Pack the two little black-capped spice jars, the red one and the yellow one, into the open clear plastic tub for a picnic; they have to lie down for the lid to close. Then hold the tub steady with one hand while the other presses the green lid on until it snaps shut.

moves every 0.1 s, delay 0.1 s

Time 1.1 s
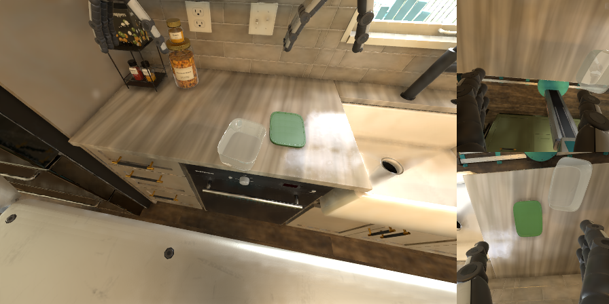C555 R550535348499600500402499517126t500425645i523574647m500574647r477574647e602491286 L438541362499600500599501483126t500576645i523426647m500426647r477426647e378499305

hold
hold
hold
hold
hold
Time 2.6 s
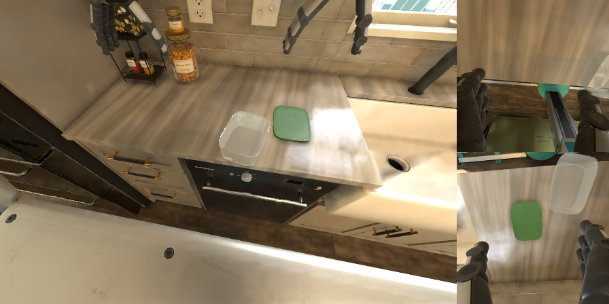C555 R550536349500600500401500517126t500425645i523574647m500574647r477574647e604490286 L439542362500600500598500483126t500576645i523426647m500426647r477426647e380499305

R500519500e500521500 L500520500e500520500
R500519500e500520500 L500519500e500520500
R500521500e500520500 L500520500e500520500
R500520500e500520500 L500520500e500520500
R500520500e500520500 L500520500e500520500
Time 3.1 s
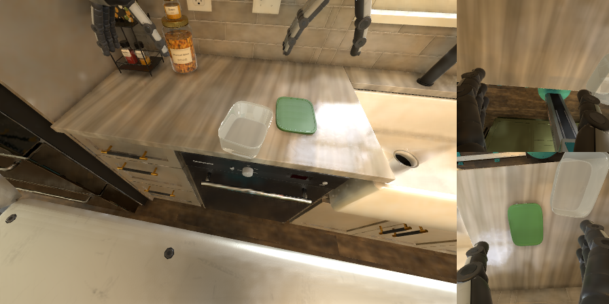C555 R550536349500600500402500517126t500425645i523574647m500574647r477574647e604490286 L438543362500600500599500483126t500576645i523426647m500426647r477426647e380499305

R500519500e500520500 L500519500e500520500
R500520500e500520500 L500520500e500520500
R500519500e500520500 L500519500e500520500
R500519500e500520500 L500520500e500520500
R500520500e500520500 L500520500e500520500
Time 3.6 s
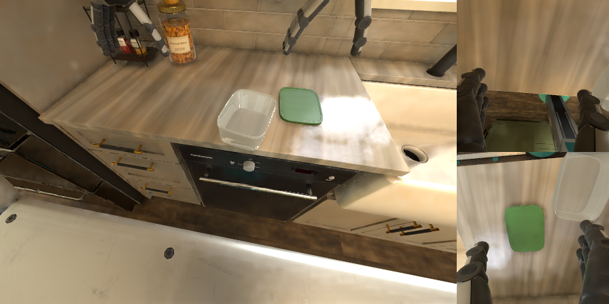C555 R550536348500600500402500517126t500425645i523574647m500574647r477574647e604491286 L439543362500600500598500483126t500576645i523426647m500426647r477426647e380499305

R500520500e500520500 L500520500e500520500
R500519500e500519500 L500519500e500519500
R500518500e500518500 L500518500e500518500
R500519500e500518500 L500519500e500518500
R500518500e500519500 L500518500e500519500
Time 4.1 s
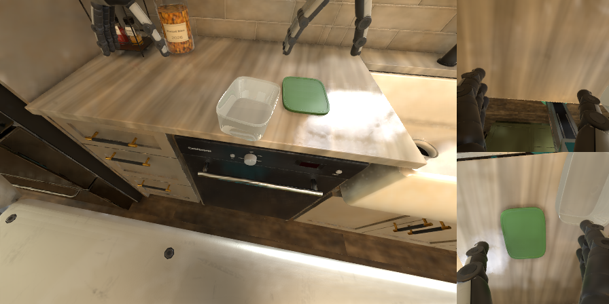C555 R550536349500600500402500517126t500425645i523574647m500574647r477574647e604491286 L439543362500600500599500483126t500576645i523426647m500426647r477426647e380499305

R500518500e499519500 L500518500e501519500
R500518500e499519499 L500518500e501519500
R500515500e498518499 L500515500e502518499
R500510500e498514500 L500510500e502513499
R500505499 L500505500
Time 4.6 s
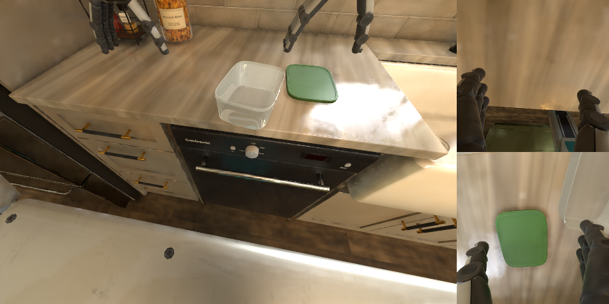C555 R550534349500600500402500517126t500425645i523574647m500574647r477574647e603490286 L438541362500600500599500483126t500576645i523426647m500426647r477426647e380498305

hold
R500501500
hold
hold
hold
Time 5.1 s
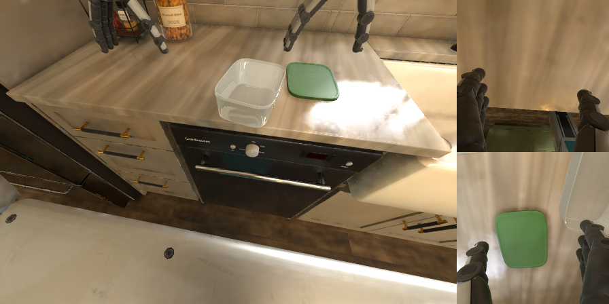C555 R550534349500600500402500517126t500425645i523574647m500574647r477574647e603491286 L438541362500600500599500483126t500576645i523426647m500426647r477426647e380499305

Rt500497499i500503499m500503499r500503499
Rt500489493i500511494m500511494r500511494
Rt500480486i500521488m500521488r500521488
Rt500476482i500525484m500525484r500525484
Rt500480484i500520486m500520486r500520486
hold
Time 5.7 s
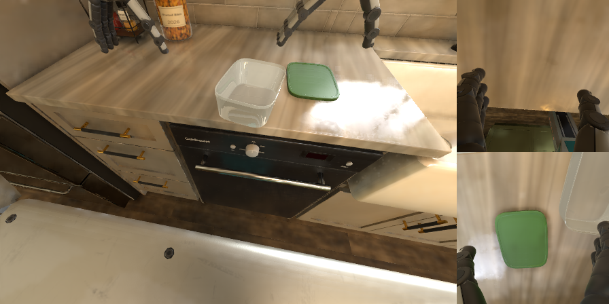C555 R550534348500600500402500517126t500407633i523595635m500595635r477595635e603491286 L438541362500600500599500483126t500576645i523426647m500426647r477426647e380499305

hold
hold
L493500506504500499500t500499500i500501500m500501500r500501500
L486499514509500499500t500493500i500507500m500507500r500507500
L479498520513499498500t500488500i500512500m500512500r500512500
